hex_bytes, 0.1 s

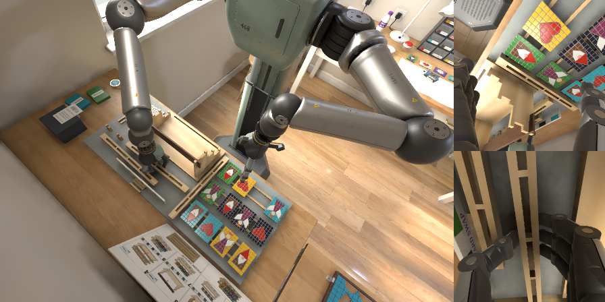R -199 838 400, 2 100 3, 60 -4 80, 18, tips 0 -19 145, 23 17 147, 0 17 147, -23 17 147. L 137 701 375, -18 98 2, -6 1 -100, 126, tips 0 76 145, 23 -74 147, 0 -74 147, -23 -74 147. Base. Camera 1742, 9 86 50, 99 -11 0

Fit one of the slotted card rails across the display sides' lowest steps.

801813732800800800F9E800800800800800800800800800800800800800800800800800800000800800800800800800800800800800800800800800800
